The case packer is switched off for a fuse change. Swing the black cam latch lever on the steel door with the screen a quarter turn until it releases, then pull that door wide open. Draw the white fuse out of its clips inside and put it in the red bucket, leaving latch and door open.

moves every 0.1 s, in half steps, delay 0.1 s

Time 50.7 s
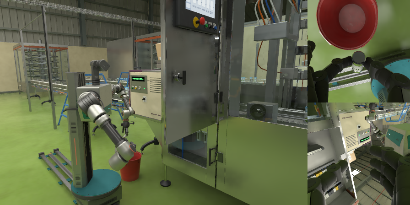C509 R462611545503499600400495503036t500473645i523526647m500526647r477527647e419545517 L426676778501600501534501406014t500516644i523423645m500484646r477413642e402555828

R502542501e500542500 L500542500e500542500
R500540500e498540499 L500540500e502540501
R500534500e498536499 L500534500e500534500
R500534500e500532500 L500532500e499534502
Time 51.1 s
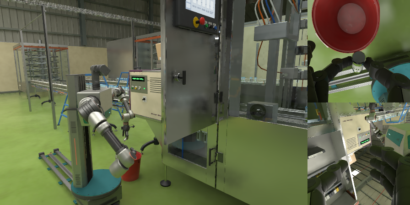C509 R462620545503499600400495503036t500473645i523526647m500526647r477527647e419554517 L426685778501600501534500406014t500516644i523423645m500484646r477413642e402565828

R500532500e502532501 L500532500e500532500
R500536500e500536500 L500536500e503536500
R500540500e500540500 L500540500e500540500
R500538500e500538500 L500538500e500538500
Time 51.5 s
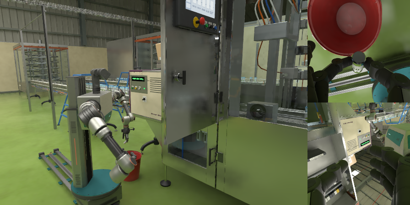C509 R462628545503499600400495503036t500473645i523526647m500526647r477527647e419562517 L426693778501600501534500406014t500516644i523423645m500484646r477413642e402572828

R500538500e500538500 L500536500e500536500
R500538500e500538500 L500536500e500536500
R500536500e500536500 L500536500e500536500
R500536500e500536500 L500538500e500538500
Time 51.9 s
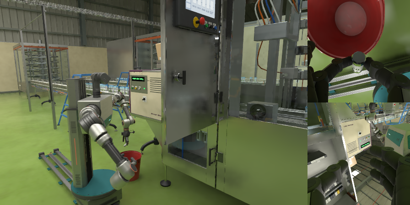C509 R462636545503499600400495503036t500473645i523526647m500526647r477527647e419571517 L426701778501600501534501406014t500516644i523423645m500484646r477413642e402581828

R500536500e498538499 L500536500e500536500
R500536500e498538499 L500536500e500536500
R500538500e500538500 L500536500e500536500
R500534500e497536500 L500534500e503532500
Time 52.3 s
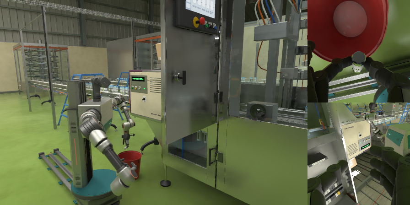C509 R462644545503499600400495503036t500473645i523526647m500526647r477527647e419579517 L426709778501600501534501406014t500516644i523423645m500484646r477413642e402589828

R500526500e493530499 L500526500e506524499
R500518500e496520499 L500516500e504516498
L500508500e503508500
L500504500
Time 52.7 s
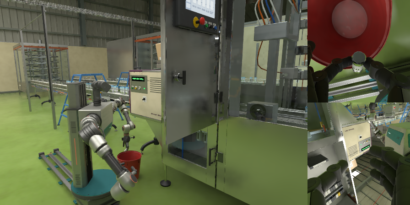C509 R462650545504499600400495504036t500473645i523526647m500526647r477527647e418585517 L426715778501600501534501406014t500516644i523423645m500484646r477413642e403594828

hold
hold
L509528523
L518558544
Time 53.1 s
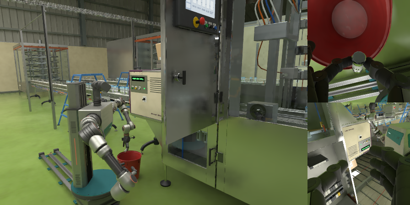C509 R462650545503499600400495503036t500473645i523526647m500526647r477527647e418585517 L426716778501600501534501406014t500516644i523423645m500484646r477413642e403595828

L516578537
L509588520
R498502499 L504594508
L500596503
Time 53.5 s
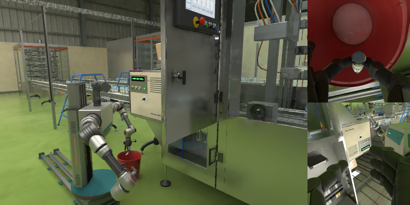C509 R462650545503499600400495503036t500473645i523526647m500526647r477527647e418585517 L429731786500600500534500406014t500516644i523423645m500484646r477413642e398608827

L500598500
L500600500
L500600500
L500598500
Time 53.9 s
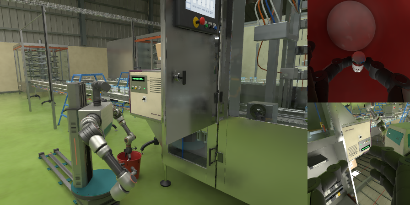C509 R462651545503499600400495503036t500473645i523526647m500526647r477527647e418585517 L430753786500600500534500406014t500516644i523423645m500484646r477413642e392630822

L500598500
L500598500
L500594500
L497588500
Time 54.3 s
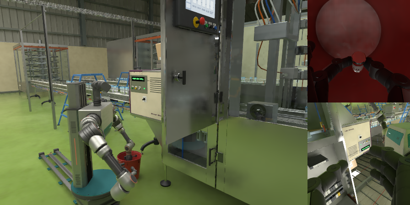C509 R462651545503499600400495503036t500473645i523526647m500526647r477527647e418585517 L430776786500600500534500406014t500516644i523423645m500484646r477413642e390649812

L499574502
L502562501
L500546500
L500532500
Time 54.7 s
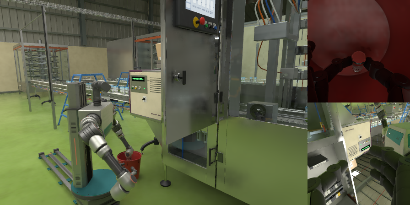C509 R462651545503499600400495503036t500473645i523526647m500526647r477527647e418585517 L430793786500600500534500406014t500516644i523423645m500484646r477413642e392661802

L500518500
hold
hold
hold
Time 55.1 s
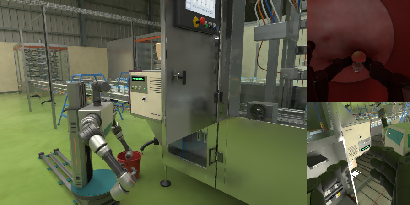C509 R462651545503499600400495503036t500473645i523526647m500526647r477527647e418585517 L430797786501600501534500406014t500516644i523423645m500484646r477413642e393665798

Lt500487495m500521491r500499499
Lt500499500m500501500r500499500
Lt500501500m500499500
Lt500502500m500499500r500499499
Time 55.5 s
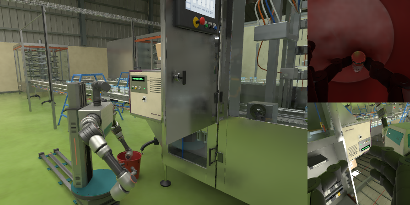C509 R462651545503499600400495503036t500473645i523526647m500526647r477527647e418585517 L430797786501600501534500406016t500517644i523423645m500482647r477414642e393665798

Lt500502499m500499499
Lt500503499i500498499m500499499
Lt500510500i500489494m500492500r500493495
Lt500509501i500486492r500488492
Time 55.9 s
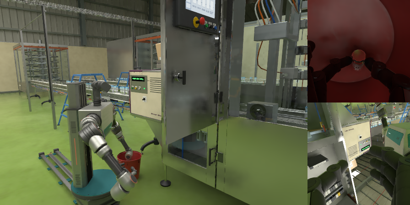C509 R462651545503499600400495503036t500473645i523526647m500526647r477527647e418585517 L430797786501600501534500406021t500520644i523422645m500481646r477414641e393665798

Li500486492r500488491
Lt500504501i500487492r500490492
L500476500i500490492
L500434500i500492493r500496497
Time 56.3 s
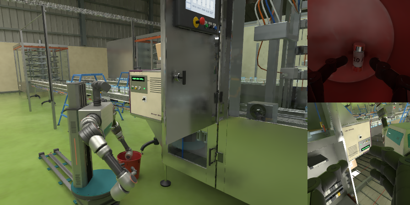C509 R462651545503499600400495503036t500473645i523526647m500526647r477527647e418585517 L430797786501600501534500406036t500528645i523404635m500474646r477401632e393665798

L500406500
L500398500i500496496r500499499
L500398500i500493494
L500398500
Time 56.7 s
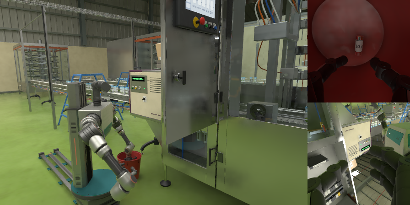C509 R462651545504499600400495503036t500473645i523526647m500526647r477527647e418585517 L430776786501600501534501406037t500528645i523402633m500474646r477398630e391651811

L498398499i500496496
L498398499
L501398498
L501398498
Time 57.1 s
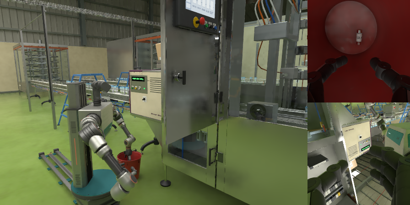C509 R462651545504499600400495503036t500473645i523526647m500526647r477527647e418585517 L430754786501600501534501406037t500528645i523398629m500474646r477398629e392633821

L500396500
L500396500
L498398499
L500398500
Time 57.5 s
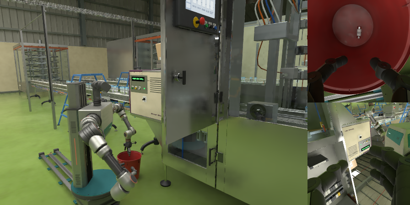C509 R462651545504499600400495503036t500473645i523526647m500526647r477527647e418585517 L429731786501600501534501406037t500528645i523398629m500474646r477398629e397611827

L500420500
L501462498
hold
hold
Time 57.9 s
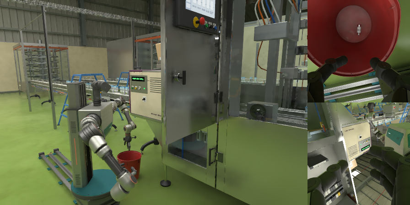C509 R462651545503499600400495503036t500473645i523526647m500526647r477527647e418585517 L429718786501600501534501406037t500528645i523398629m500474646r477398629e403593828

hold
hold
hold
hold
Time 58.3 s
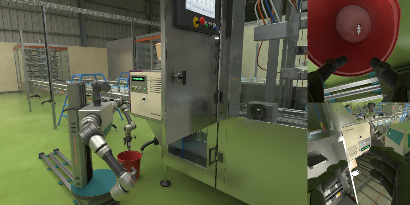C509 R462651545503499600400495503036t500473645i523526647m500526647r477527647e418585517 L429718786501600501534501406037t500528645i523398629m500474646r477398629e403593828

hold
hold
hold
hold
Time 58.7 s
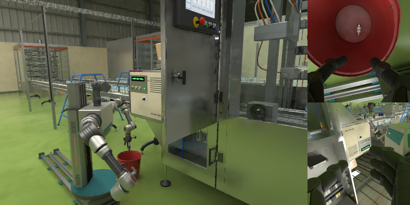C509 R462651545503499600400495503036t500473645i523526647m500526647r477527647e418585517 L429718786501600501534501406037t500528645i523398629m500474646r477398629e403593828

done
